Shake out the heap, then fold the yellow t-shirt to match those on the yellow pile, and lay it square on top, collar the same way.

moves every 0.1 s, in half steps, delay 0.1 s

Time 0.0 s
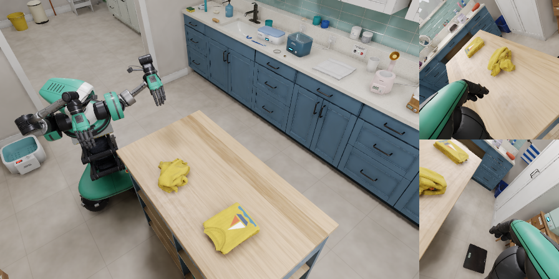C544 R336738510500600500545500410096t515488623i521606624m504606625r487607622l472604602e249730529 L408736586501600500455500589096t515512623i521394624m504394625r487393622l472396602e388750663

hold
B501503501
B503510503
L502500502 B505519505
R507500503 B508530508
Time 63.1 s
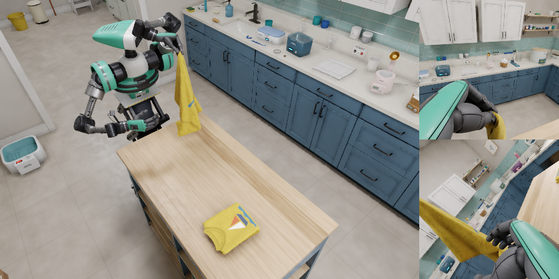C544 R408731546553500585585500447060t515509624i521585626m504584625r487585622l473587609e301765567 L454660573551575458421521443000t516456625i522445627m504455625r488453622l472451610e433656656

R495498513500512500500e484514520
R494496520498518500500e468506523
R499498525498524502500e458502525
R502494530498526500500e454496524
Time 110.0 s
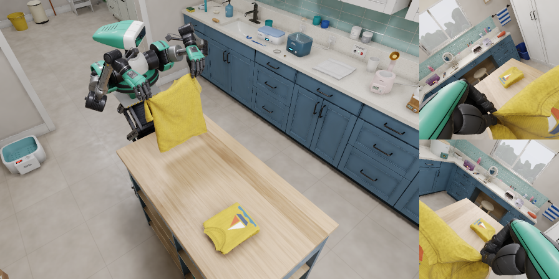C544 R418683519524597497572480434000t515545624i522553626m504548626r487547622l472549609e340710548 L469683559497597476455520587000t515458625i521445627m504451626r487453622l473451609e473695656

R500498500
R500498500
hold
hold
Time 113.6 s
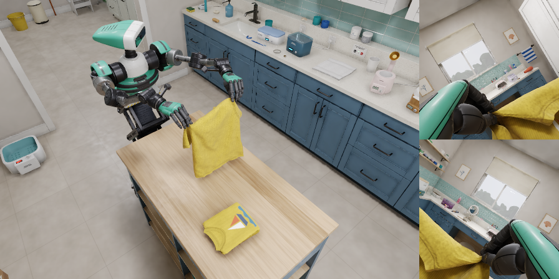C544 R466697486557576470559436450000t515545624i522553626m504548626r487547622l472549609e363713558 L516698525515576437467564569000t515457625i521445627m504451626r487453622l473451609e469709643

hold
hold
hold
hold
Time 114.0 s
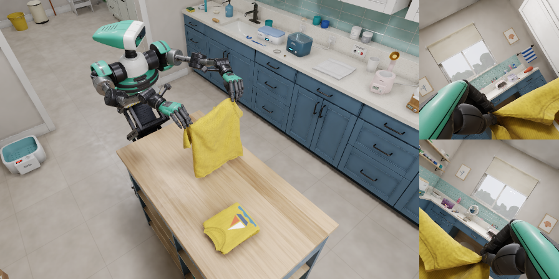C544 R466698486557576470559436450000t515545624i522553626m504548626r487547622l472549609e363713558 L516697525515576437467564569000t515457625i521445627m504451626r487453622l473451609e469709643

hold
hold
hold
hold
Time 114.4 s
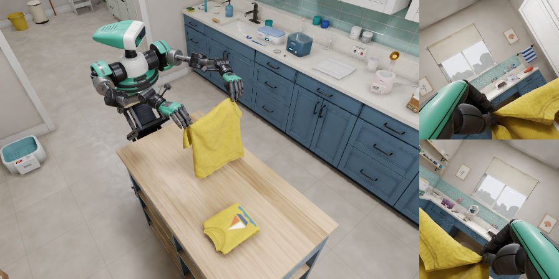C544 R466698486557576470559436450000t515545624i522553626m504548626r487547622l472549609e363713558 L516697525515576437467564569000t515457625i521445627m504451626r487453622l473451609e469709643

hold
hold
hold
hold
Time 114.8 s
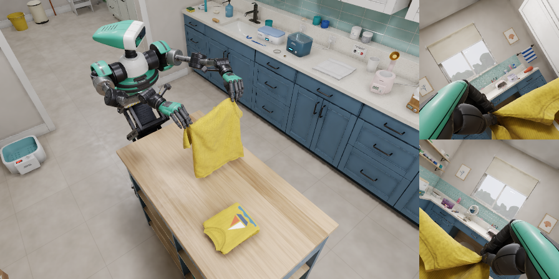C544 R466697486557576470559436450000t515545624i522553626m504548626r487547622l472549609e363713558 L516697525515576437467564569000t515457625i521445627m504451626r487453622l473451609e469709643

hold
hold
hold
hold
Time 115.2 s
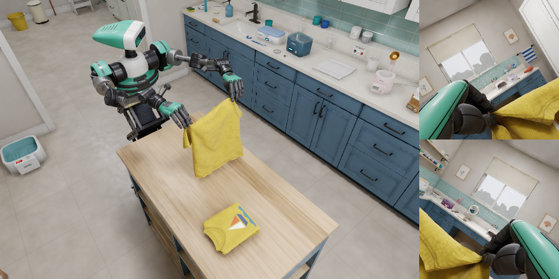C544 R466697486557576470559436450000t515545624i522553626m504548626r487547622l472549609e363713558 L516697525515576437467564569000t515457625i521445627m504451626r487453622l473451609e469709643

R497506505 L497506505502500502500
R493514507502498502500 L495512507
R490524512503496505500 L492522512504502501500
R489528517505496505500 L489528515507504503500e517512525
R484536522506496507500 L484538522507506505500
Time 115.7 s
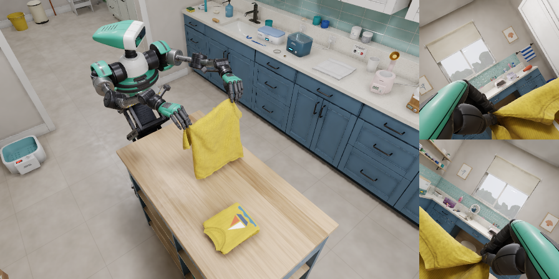C544 R465700487556577471560438450000t515545624i522553626m504548626r487547622l472549609e361716556 L515700526515577438467563570000t515457625i521445627m504451626r487453622l473451609e470711644

R479542527506496507500 L479542529509506504500
R475548536506494507500 L475548536509506502500
R470552541506492507500e452552483 L470550541509506502500
R465554546506492507500 L465552546509506502500
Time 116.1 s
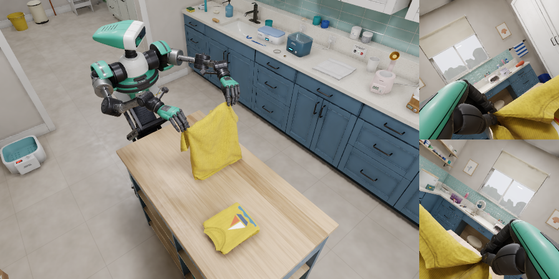C544 R461709493553581475564442450000t515545624i522553626m504548626r487547622l472549609e355725553 L511709532510581442468558575000t515457625i521445627m504451626r487453622l473451609e476716652

R463552550506492507500 L461550551509508504500
R462552553506494507500 L462550553509508504500
R460550553506494509500 L462548553507508505500
R460550553506492509500t507543470i496469483 L460550553509508502500
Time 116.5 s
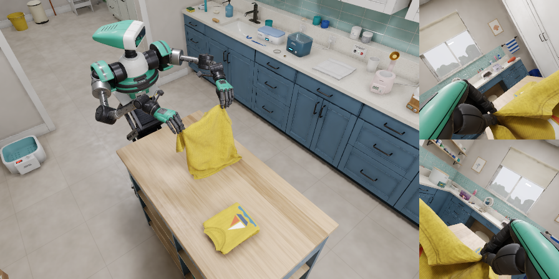C544 R453720502551584480569447451000t515545623i522553626m504548626r487547622l472549609e344736551 L504720541506584447470553580000t515457625i521445627m504451626r487453622l473451609e481723664

R460550553506492507500 L460550553509506502500
R460550553506492507500 L460550553509506502500
R460552553506494507500 L460550553507506503500
R462552553505494505500 L461552551507506503500e504508558
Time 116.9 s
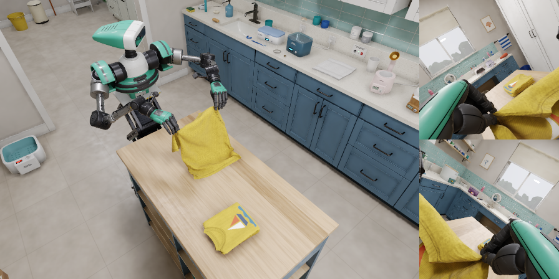C544 R444731513547587485574452453000t515546623i522552626m504548626r487547622l472549609e334745551 L495731552503587451472548583000t515457625i521445627m504451626r487453622l473451609e483727677

R462554553503494504500 L463552550505506503500
R461552551503494504500 L463552550504506501500m502516490
R459554551503494505500 L461554551504506501500
R461552551503494505500 L461552551504506501500
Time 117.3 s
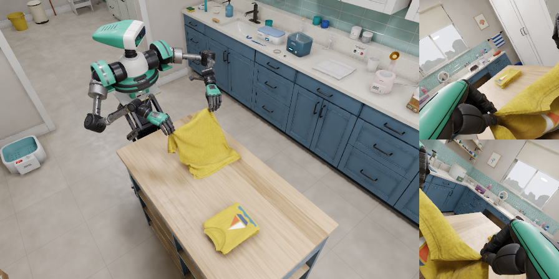C544 R436742524545589489577455455000t515546623i522552626m504549626r487547622l472549609e323752554 L487741563499589454475545586000t515457625i521445627m504451626r487453622l473451609e483729689

R461552551503494504500 L461552551505506503500
R462550553503494504500 L461552551506506501500
R460548553503494504500t507538472e442510516 L459550551504506501500
R458548554503494504500e440506518 L460548553504506501500
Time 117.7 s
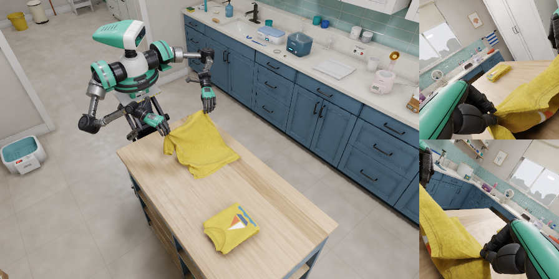C544 R428752534543590492580458457000t515550622i522550626m503550627r487547622l472549609e311757557 L479752573497590456478542588000t515457625i521445627m504451626r487453622l473451609e482730700

R458548554502494502500e439504523 L460548555
R458544556 L460544553502504500500
R460542555500496502500 L460542553500506500500
R463536548500494502500 L463536548
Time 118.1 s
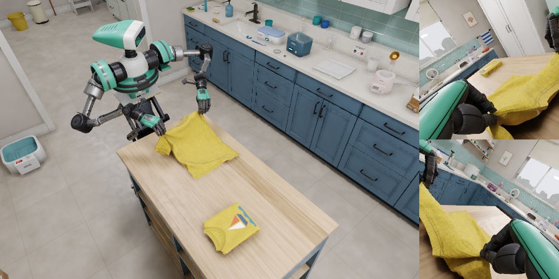C544 R419762545542590494582459459000t514550622i522550626m503550627r487547622l472549609e299758562 L470762584495591458481540589000t515457625i521445627m504451626r487453622l473451609e479729711

R468532541 L468532543500504502500
R473526536 L472528534
R478520531500498500500 L477522529502504500500
R484514522500496500500 L484516522
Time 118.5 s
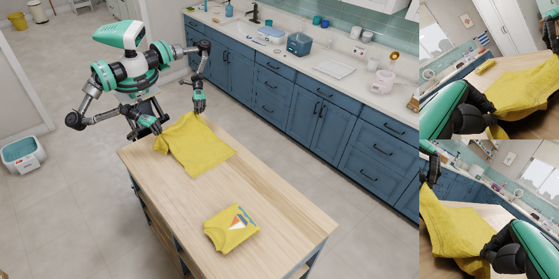C544 R412769554542591495583460461000t514550622i522550626m503550627r487547622l472549609e289757566 L463769593494590458483541590000t515457625i521445627m504451626r487453622l473451609e476725719

R489510515 L489510517
R493506507
L496502503
L500500500
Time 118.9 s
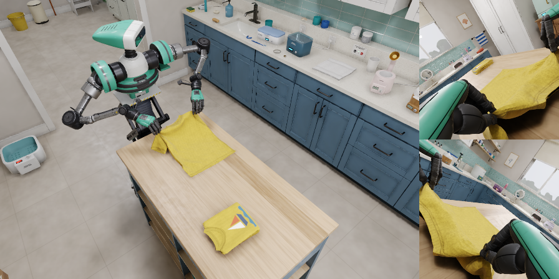C544 R410771558542591496584459463000t514550622i522550626m503550627r487547622l472549609e286756568 L461771597493591459484540590000t515457625i521445627m504451626r487453622l473451609e475724721

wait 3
R500500500
hold
hold
R502498502 L502496502
R505496505 L505494503
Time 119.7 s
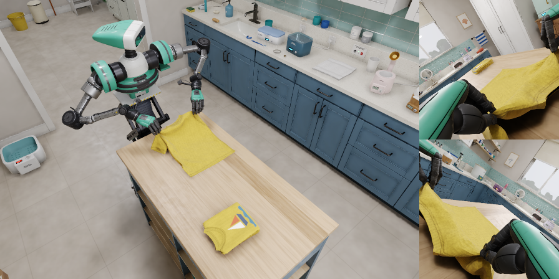C544 R410771558542591496584460463000t514550622i522550626m503550627r487547622l472549609e286756568 L461771597493591459484540590000t515457625i521445627m504451627r487453622l473451609e475724721

R507494507500500502500 L507492507
R510494508 L510490508502502500500
R513492512502498502500 L510488510
R513490514502498502500 L513488512502502502500
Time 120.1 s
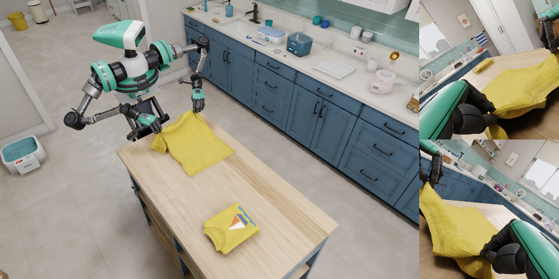C544 R412771559541591496584461463000t514550622i522550626m503550627r487547622l472549609e288757567 L462770598493591459485539591000t515457625i521445627m504451627r487453622l473451609e474723723

R513488514500498502500 L513488514502502502500
R513488514500498502500 L515488515504502501500
R513488514501498504500 L513490516
R513488516501498504500i495472485 L511492514504502501500
